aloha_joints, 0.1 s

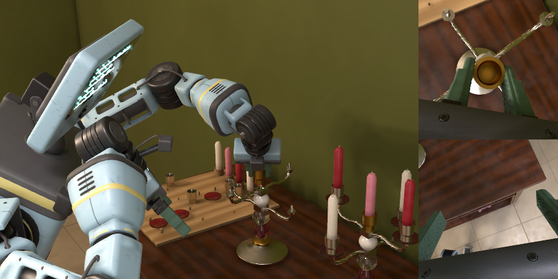R joints 124 46 -43 136 -87 110 -114, 401 -179 354, 54 20 -82, 34 -94 0, 110. L joints 148 18 -115 78 -86 106 133, 592 221 254, 7 56 -82, 99 -13 0, 32. Torso joints 351. Base. Camera 493 -1256 928, -2 93 -37, 100 0 -4
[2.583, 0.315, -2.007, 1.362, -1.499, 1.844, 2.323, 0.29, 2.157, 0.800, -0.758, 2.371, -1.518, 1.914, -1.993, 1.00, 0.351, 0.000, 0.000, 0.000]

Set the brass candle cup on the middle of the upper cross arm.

[2.576, 0.342, -2.018, 1.367, -1.520, 1.828, 2.304, 0.20, 2.156, 0.801, -0.757, 2.371, -1.518, 1.914, -1.994, 1.00, 0.351, 0.000, 0.000, 0.000]
